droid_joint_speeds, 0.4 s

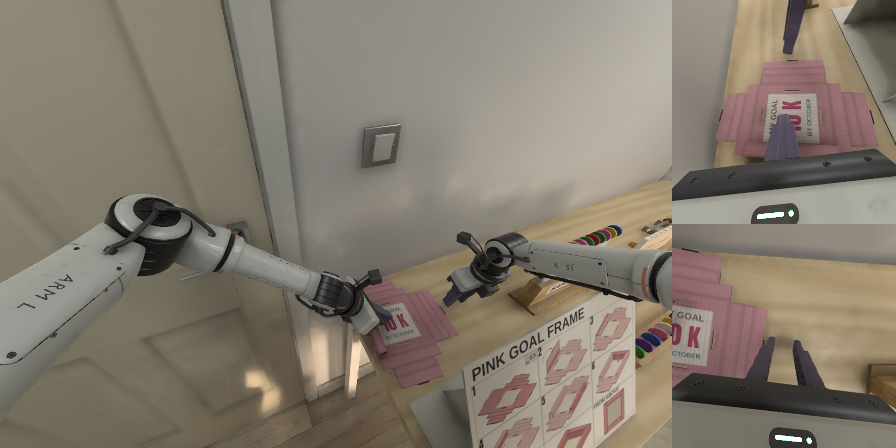R joints 88 28 -125 61 -77 44 6, 626 -247 25, 24 7 -97, 43 -90 4, 34. L joints 85 13 -128 83 -133 14 53, 540 -56 25, 36 -55 -76, -83 -55 0, 0. Torso joints 387. Base. Camera 156 15 610, 79 13 -60, 17 -99 0

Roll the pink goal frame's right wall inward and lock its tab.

[-0.04, -0.07, -0.03, 0.00, -0.04, -0.04, 0.13, 0.73, -0.08, -0.06, -0.06, -0.15, 0.04, -0.12, -0.08, 1.00, -0.001, 0.000, 0.000, 0.000]
